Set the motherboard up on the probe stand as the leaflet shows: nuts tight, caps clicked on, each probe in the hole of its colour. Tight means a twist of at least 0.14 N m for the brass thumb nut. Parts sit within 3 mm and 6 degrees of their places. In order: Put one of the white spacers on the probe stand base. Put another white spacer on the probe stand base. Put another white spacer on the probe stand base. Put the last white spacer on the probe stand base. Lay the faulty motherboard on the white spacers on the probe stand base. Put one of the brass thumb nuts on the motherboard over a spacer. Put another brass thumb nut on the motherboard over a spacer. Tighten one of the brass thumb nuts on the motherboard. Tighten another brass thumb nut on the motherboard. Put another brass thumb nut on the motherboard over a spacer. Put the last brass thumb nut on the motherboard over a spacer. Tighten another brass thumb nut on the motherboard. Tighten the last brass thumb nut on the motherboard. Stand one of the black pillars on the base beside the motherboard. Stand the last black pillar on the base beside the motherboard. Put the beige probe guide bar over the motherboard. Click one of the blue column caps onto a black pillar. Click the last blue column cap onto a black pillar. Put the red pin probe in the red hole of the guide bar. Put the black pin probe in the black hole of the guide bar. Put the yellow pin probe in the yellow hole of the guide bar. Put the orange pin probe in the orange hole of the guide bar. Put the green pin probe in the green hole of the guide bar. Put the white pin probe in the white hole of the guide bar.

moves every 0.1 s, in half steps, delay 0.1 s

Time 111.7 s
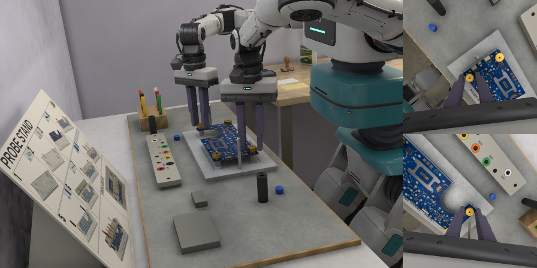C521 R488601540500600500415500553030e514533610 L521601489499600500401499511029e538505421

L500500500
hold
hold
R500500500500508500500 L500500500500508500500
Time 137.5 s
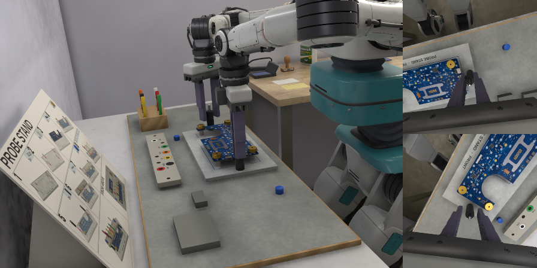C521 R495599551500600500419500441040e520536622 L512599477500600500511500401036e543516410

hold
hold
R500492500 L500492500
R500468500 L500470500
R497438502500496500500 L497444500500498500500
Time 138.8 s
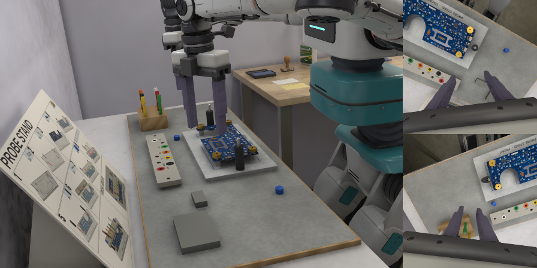C521 R472576572501600499490499401034e522527625 L489577465501600500584499446076e543507414

R442498550502442503500 L418490458498406501500e476496532
R464504531502466503500 L429490463498418501500e475494533
R483506515502484503500 L447498472500442503500e480498524
L470508482498464501500
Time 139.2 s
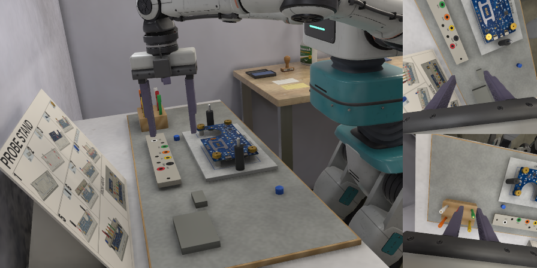C521 R461575582501600499527499404034e521525623 L473575457501600500600499509076e538506421

L487506492498484501500
hold
R500500500500500500500
hold
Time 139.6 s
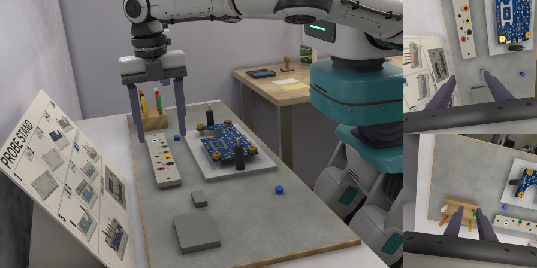C521 R461576582500600500528500404034e521525624 L470576455500600500598500520076e537507422

hold
L494508522
L490518547
L486530572
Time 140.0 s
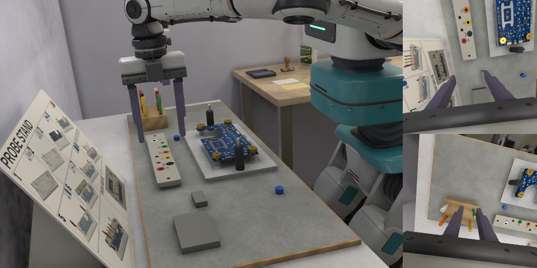C521 R461576582500600500528500404034e521525624 L469578460500600500598500520076e535508425

R500500500 L482536587
L480540599
L478540602501498502500
L478542602
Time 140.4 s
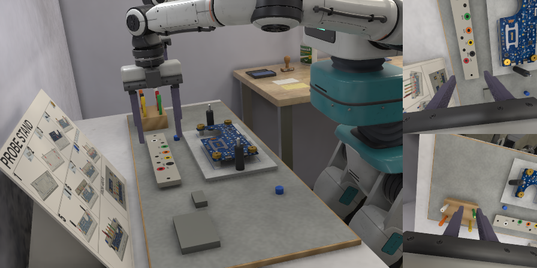C521 R461576582500600500528500404034e521525624 L465586481500600500598500521076e527512440

L480544599
L483548589
L486552572
L489550543
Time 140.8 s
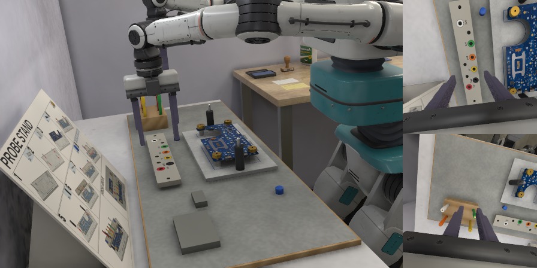C521 R461576582500600500528500404034e521525624 L462596500501600500598499521076e523520458

L495542516
L498524504
hold
hold
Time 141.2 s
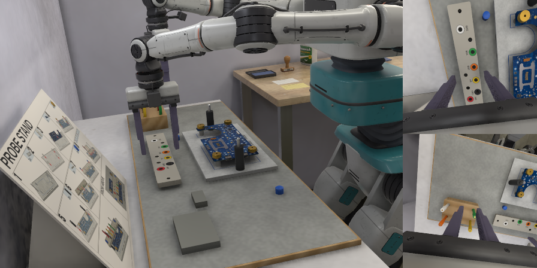C521 R461576582500600500528500404034e521525624 L461602503500600500598500521076e522524460

hold
L500512500
L500526500
L500532500
L500526500500498500500
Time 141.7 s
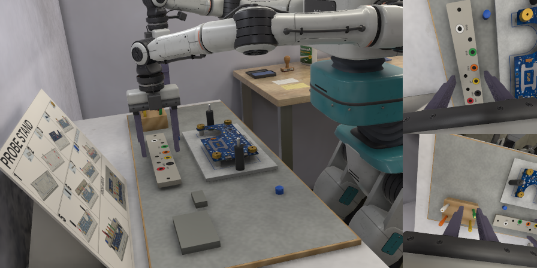C521 R461576582500600500528500404034e521525624 L461606503500600500598500521076e522526461

L500516500
hold
hold
hold
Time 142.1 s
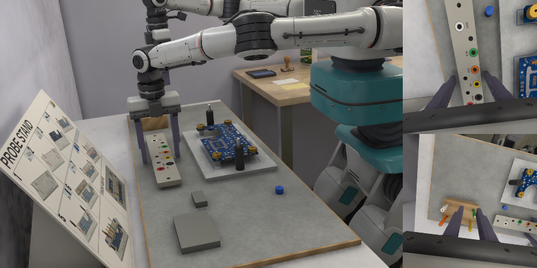C521 R461576582500600500528500404034e521525624 L461609503500600500598500522076e522527461

L500500500500500500460
L500500500500500500460
L500500500500500500460
L500500500500500500460
L500500500500500500490
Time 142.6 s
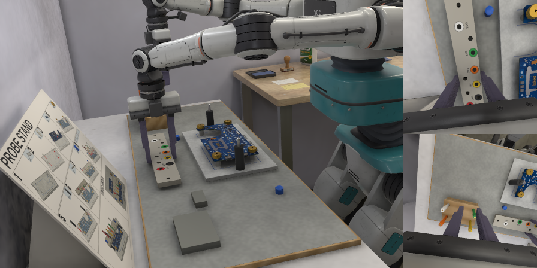C521 R461576582500600500528500404034e521525624 L461609503500600500598500522055e522527461

L500500500500500500490
L500500500500500500490
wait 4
L503474500
L508446501
L529428506e506440474
L553426511e511434460
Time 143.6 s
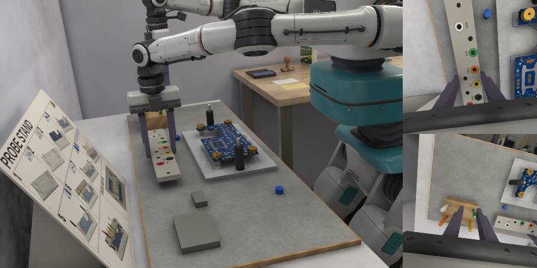C521 R461576582500600500528500404034e521525624 L463601503500600500598500522055e523520457

L575440515
L590460519
L596472519
L599474520
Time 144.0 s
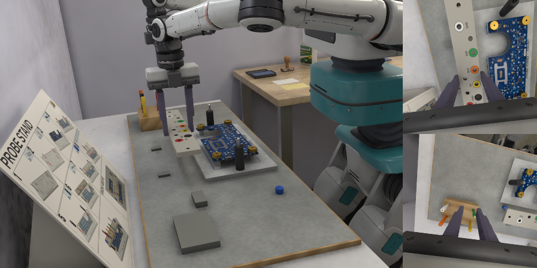C521 R461576581500600500528500404034e521525624 L479590506499600500598501522055e526509447

L597474521
L591476520
L572486514e511474492
L550498511
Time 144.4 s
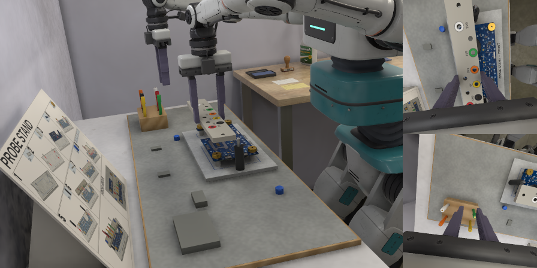C521 R461576582500600500528500404034e521525624 L500585510499600500598501522055e530502442

L524502505
L507500502
hold
hold
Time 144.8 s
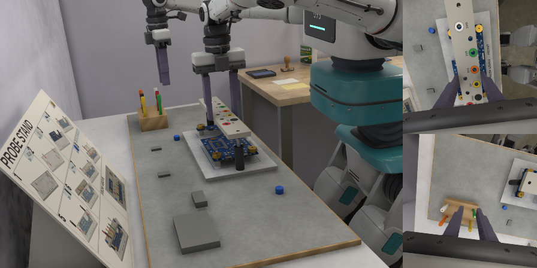C521 R461576582500600500528500404034e521525624 L504586511500600500598500522055e530502442

L498500501
L498506501
L500510500
L500510500
L500508500
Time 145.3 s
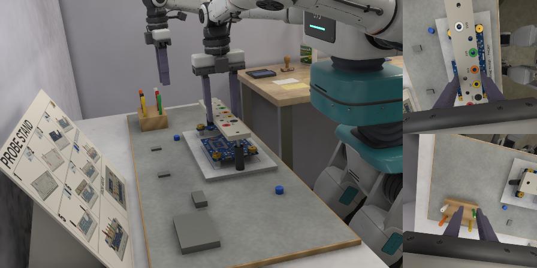C521 R461576582500600500528500404034e521525624 L504587511500600500598500522055e529503442

L501508502
L501510502
L500510500
L500510500
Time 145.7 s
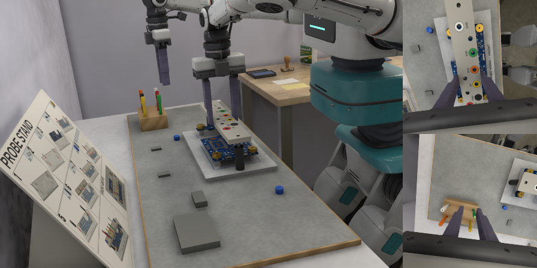C521 R461576582500600500528500404034e521525624 L504590511500600500598500522055e529504443

L500508500
L500508500
L500510500
L500508500
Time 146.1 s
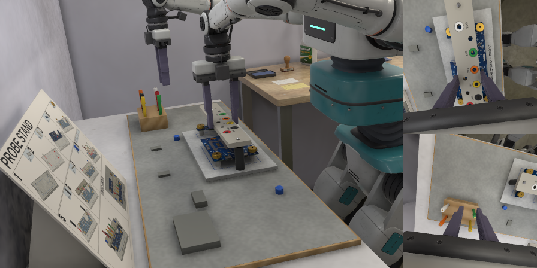C521 R461576582500600500528500404034e521525624 L504592511500600500598500522055e528505443

hold
hold
L500502500500500500516
hold
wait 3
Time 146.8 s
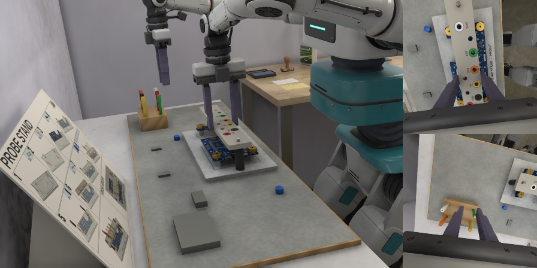C521 R461576582500600500528500404034e521525624 L504593511500600500598500522064e528505443

hold
R502504486 L500486500
R507510463 L500460500
R513518436 L509448479500516500462
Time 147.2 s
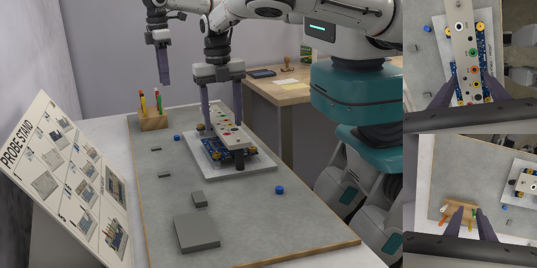C521 R461576579500600500528500404034e520525622 L504590511500600500598500522071e529503443

R520526411 L525456442500544500500
R523534396 L540472412500568500500
R524536391 L547488394500582500500e551506396
R521544400 L548496389499586498500e561512394
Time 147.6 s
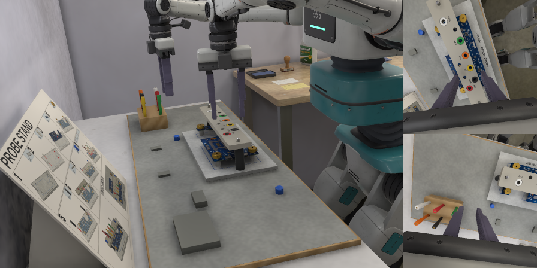C521 R465583560500600500528500404034e515529612 L510582497499600501599501484037e537502424

R518556420 L549500387499588498500e571520397
R513562443 L549502387499588498500
R509566464 L551502386497588500500
R504562482 L549508390497584500500
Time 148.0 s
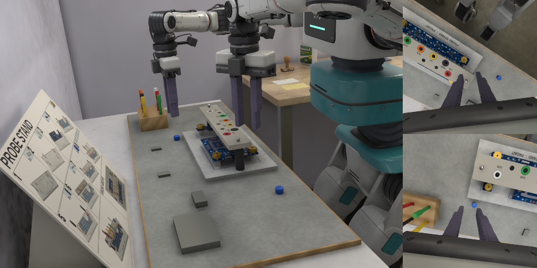C521 R469595544500600500528500404034e512535604 L520582473499600501568501427033e555508401

R502552493 L543522399496578498500
R499534498 L534540418496564498500
L525556442499546498500e556536469
R500502500 L516564464499528498500e531526485
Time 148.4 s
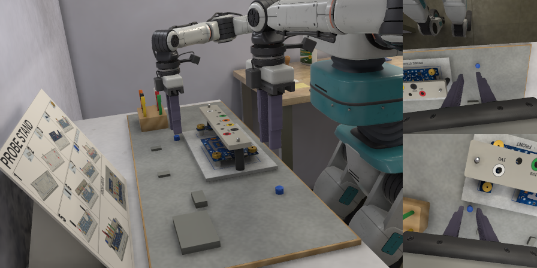C521 R469605542500600500528500404034e512539604 L529588453499600501521501402033e572518390

R500500500 L507564482497514500500
L502558493
L502550499
L500534500500500500500
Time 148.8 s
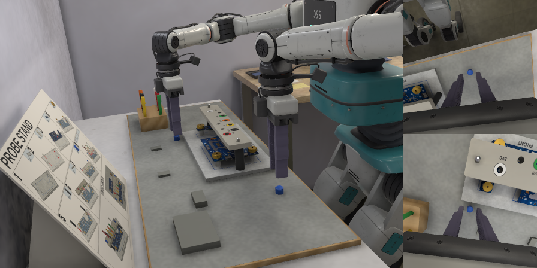C521 R469605542500600500528500404034e512539604 L530601449500600500511500401033e573522389

L500516500
hold
hold
R500512500 L499510498
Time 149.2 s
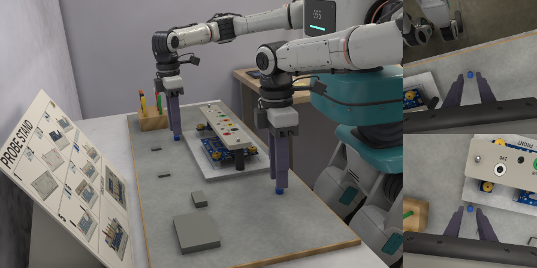C521 R469605542500600500528500404034e512539604 L530605450500600500511500401033e573523389

R500522500 L500522497
R500526500 L502524499
R500522500 L500520500
R500512500 L500512500
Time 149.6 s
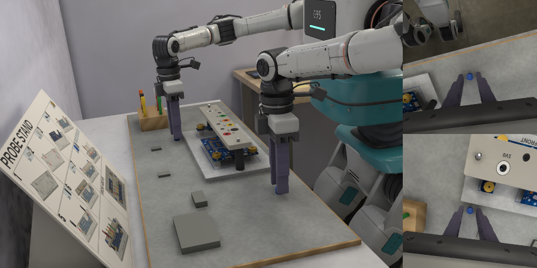C521 R469609542500600500528500404034e513542603 L530609449500600500511500401033e572525389

hold
hold
R500500500500500500466 L500500500500500500466
hold
hold
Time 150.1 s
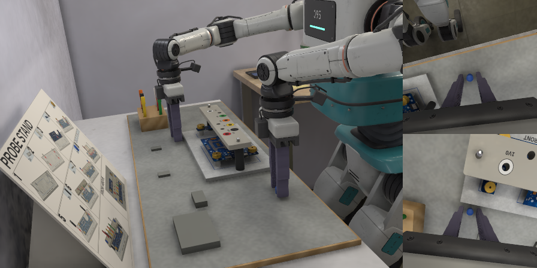C521 R469610542500600500528500404034e513542603 L530610449500600500511500401033e572525389

hold
hold
hold
hold
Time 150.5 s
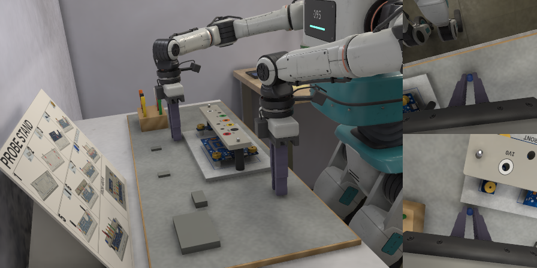C521 R469610542500600500528500404017e513542603 L530610449500600500511500401016e572525389

hold
R500472500 L500476500
R503442500 L500452500
R510418503e497458510 L498430507e503470500
R520410507e499454513 L491420514
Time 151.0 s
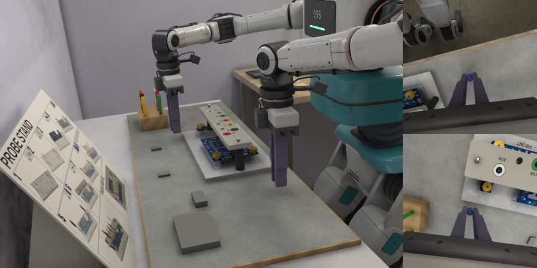C521 R470599542499600500528500404017e512537605 L530601450500600500511500401016e573521389

R547420517e508466531 L476428535
R572440527e516476550 L463446554
R585462532 L452464567
R591480533 L449474572
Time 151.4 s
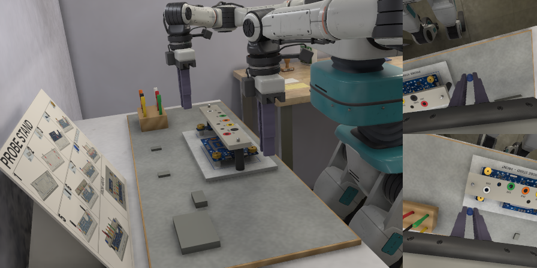C521 R484585547499600500528500404017e516531614 L523588460500600500511499401016e561514396

R575496525 L447480573
R550506518 L450484571
R526508508 L462494553e453484547
L475502533
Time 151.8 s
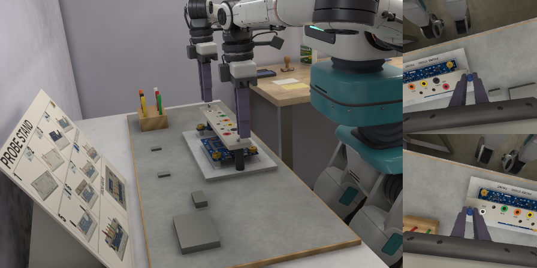C521 R495585551499600500528500404017e519531621 L513585475501600499511499401016e546510409

L489504515
hold
hold
hold
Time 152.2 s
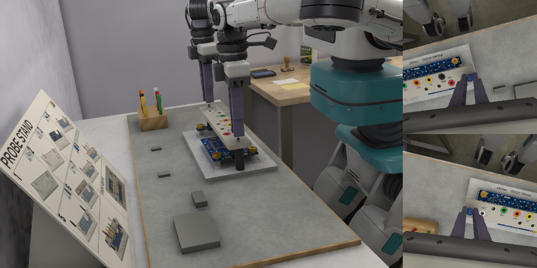C521 R495585551500600500528500404017e519531621 L512585477500600500511500401016e545509410

R500504500 L499504498
R500510500 L500510500
R500514500 L500514500
R500514500 L500514500
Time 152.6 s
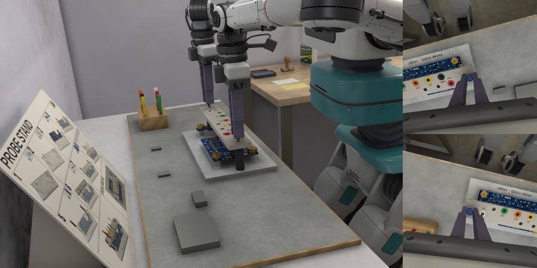C521 R495587551500600500528500404017e520532621 L511587477500600500511500401016e545510410

R500512500 L500512500
R500512500 L500512500
R500510500 L500512500
R500510500 L500510500
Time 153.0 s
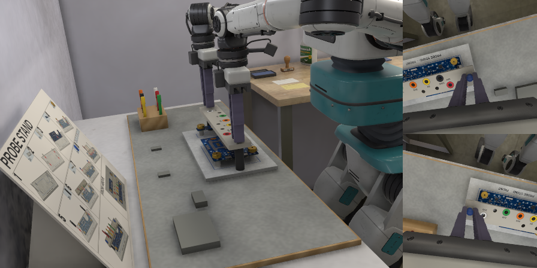C521 R495589551500600500528500404017e520533621 L511589477500600500511500401016e544511410

L500512500
hold
R500504500 L500506500
R500500500 L500502500
R500496500 L500498500
